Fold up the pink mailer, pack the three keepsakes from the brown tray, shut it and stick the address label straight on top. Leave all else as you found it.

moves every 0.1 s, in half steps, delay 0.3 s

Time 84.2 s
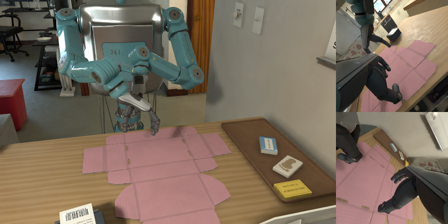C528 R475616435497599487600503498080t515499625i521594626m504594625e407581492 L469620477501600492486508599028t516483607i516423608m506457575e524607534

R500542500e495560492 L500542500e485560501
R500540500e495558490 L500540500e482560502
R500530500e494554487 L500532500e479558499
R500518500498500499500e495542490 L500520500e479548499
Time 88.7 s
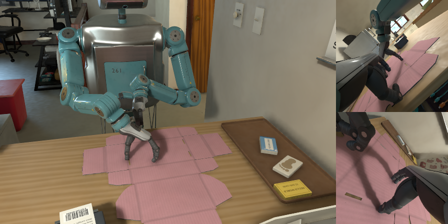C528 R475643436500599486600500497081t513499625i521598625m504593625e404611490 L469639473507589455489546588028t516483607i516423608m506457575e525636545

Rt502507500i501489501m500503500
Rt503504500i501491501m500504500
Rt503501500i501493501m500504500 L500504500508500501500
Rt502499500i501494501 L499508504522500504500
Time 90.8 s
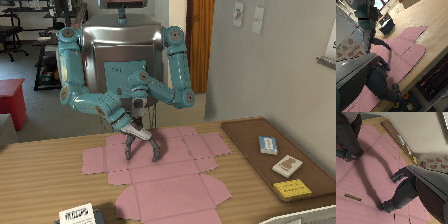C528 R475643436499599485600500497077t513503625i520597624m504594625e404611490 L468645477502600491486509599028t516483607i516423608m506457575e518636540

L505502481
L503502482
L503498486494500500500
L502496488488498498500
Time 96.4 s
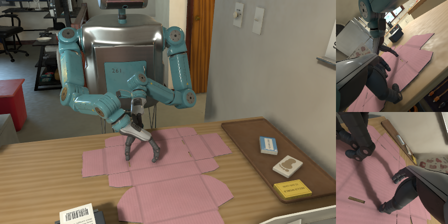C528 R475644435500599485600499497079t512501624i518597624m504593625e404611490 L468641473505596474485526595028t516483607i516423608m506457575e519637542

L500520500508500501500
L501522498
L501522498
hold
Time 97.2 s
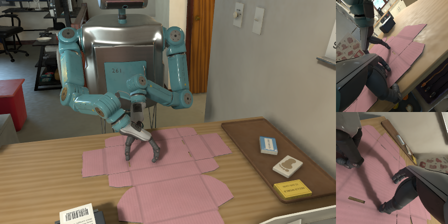C528 R475644435500599485600499497079t512501624i518597624m504593625e404611490 L467648475502600491484509598028t516483607i516423608m506457575e514637541

R492540503 L503502486
R492542503 L505502482
L504502484
hold
Lt500499500
L502504494
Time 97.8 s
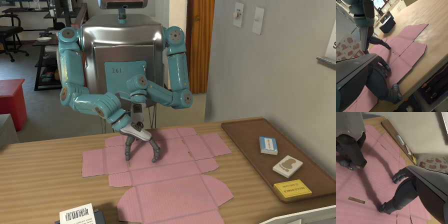C528 R475644435500599485600499497079t512500624i518597624m504592625e404611491 L467648473502600491484509598028t516484607i516423608m506457575e514636540

hold
Lt500498499
L503500493496500500500
L502498490492500499500
L502494490488498498500e511498500
L503490493484498498500t500497499
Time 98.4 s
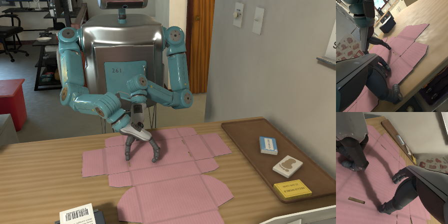C528 R475644436500599485600499497079t512500624i518597624m504592625e404611491 L468648473502600491484509598029t516484607i516423608m506457575e515636540

Lt500497498
Lt500496498
L501500492498500499500
hold
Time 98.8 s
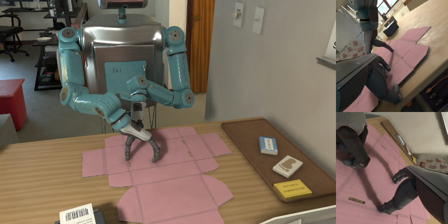C528 R475644436500599484600499497079t512500624i518597624m504592625e404611491 L468646472503598482484518597030t516485608i516423608m506457575e517636541

hold
L504496491494500500500t500496498
L504490491487500499500
L504486491484498498500
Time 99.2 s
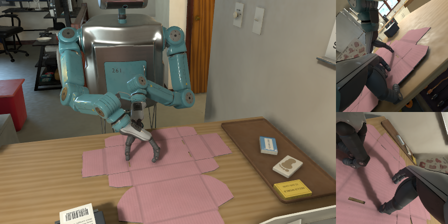C528 R475644436500599484600499497079t512500624i518597624m504592625e404611491 L468646473504598481484520597029t516484607i516423608m506457575e517637542

L502486490482498497500t499496497
L502486488482498497500
L504484489482500497500
L504488489488500498500
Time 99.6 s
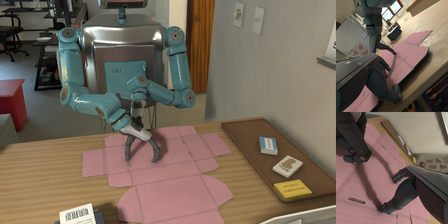C528 R475644436500599484600499497079t512500624i518597624m504592625e404611491 L468644472505596472484528595028t516483607i516423608m506457575e518637543

hold
hold
hold
L504494489492498499500t499498499
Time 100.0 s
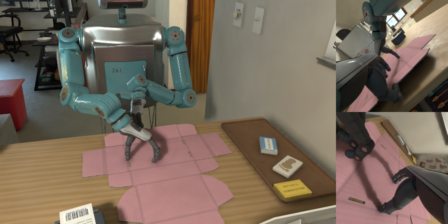C528 R475644436500599484600499497079t512500624i518597624m504592625e404611491 L468641472507593463485537592027t516482606i516423608m506457575e519637544

L505486487484500498500t499499499
L506482485484500498500
L506482483487498499500
L505484482490498498500
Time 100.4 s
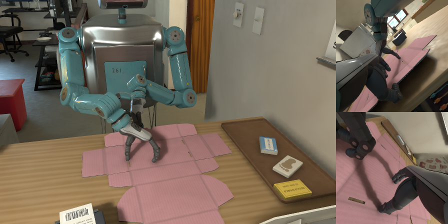C528 R475644436500599484600499497079t512500624i518597624m504592625e404611491 L468640472507591460485541590027t516482606i516423608m506457575e520637544

L505486482490500498500
L504492484
hold
hold
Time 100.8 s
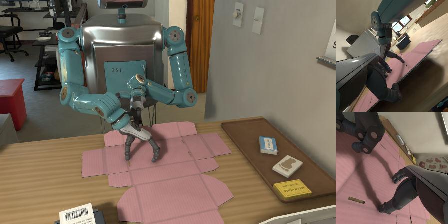C528 R475644436500599484600499497079t512500624i518597624m504592625e404611491 L468636470508587452486548586028t516483606i516423608m506457575e520637544

Lt500499499
L504500489
L508492479e505492482
L510486468500500500500
L517490460504500500500t500500499
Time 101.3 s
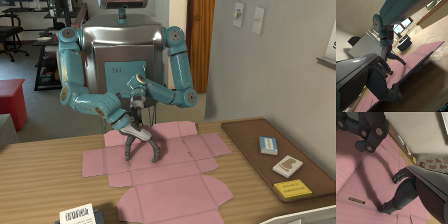C528 R475644436500599484600499497079t512500624i518597624m504592625e404611491 L468635470508587451486550586027t516482606i516423608m506457575e521637544

L527500457506498500500
L540510462506498500500
L554510471506500502500
L570506484506500502500t499501500
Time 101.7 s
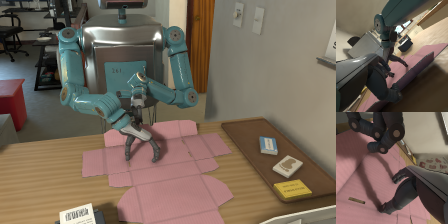C528 R475644436500599484600499497079t511500624i518597624m504592625e404611491 L470632466508587452486549586027t516482606i516423608m506457575e521635540

L578502493506500500500e562484517
L571494486e557478509
L558488471502500501500t498499499
L540492457504500501500t497498499
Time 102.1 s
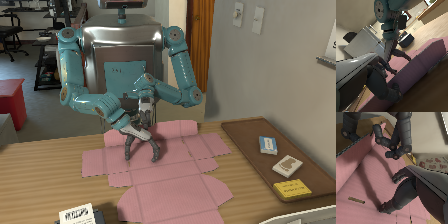C528 R475644436500599485600499497079t512500624i518597624m504592625e404611491 L480634461507590456485544588028t517483607i516423608m506457575e528633541

L524500449
L515510448506500500500
L513516456508502501500
L511496476506514502500
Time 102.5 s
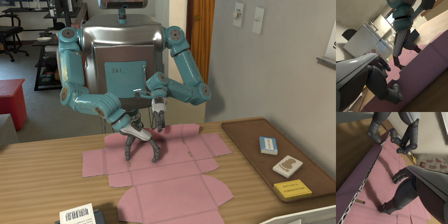C528 R475644436500599485600499497079t512500624i518597624m504592625e404611491 L491632457507591459485542590029t517484607i516423608m506457575e536630541

L511470500502526501500
L512454513500532500500t500499499
L514456520500534500500
L525470529497534501500e571464533
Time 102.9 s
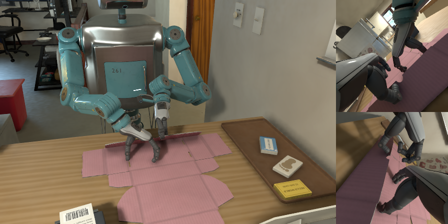C528 R475644436500599485600499497079t512500624i518597624m504592625e404611491 L493633450505593463489537592028t515483606i516423608m506457575e537627537

L538482536497534501500t501501500
L552494543497534503500
L559500548495534502500
L564504552495534502500
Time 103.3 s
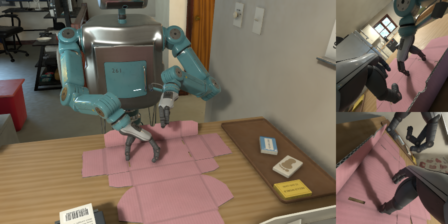C528 R475644436500599485600499497079t512500624i518597624m504592625e404611491 L496624455496592462511538592026t515482606i516423608m506457575e549621541

L564506552495534502500t500501500
L562506551497532503500
L557504547497530503500
L539502528497520503500
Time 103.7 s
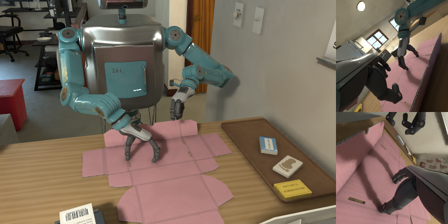C528 R475644436501599485600499497079t512500624i518597624m504592625e404611491 L507623466486591461532542585027t516482606i516423608m506457575e567609559

L519502505
hold
hold
hold
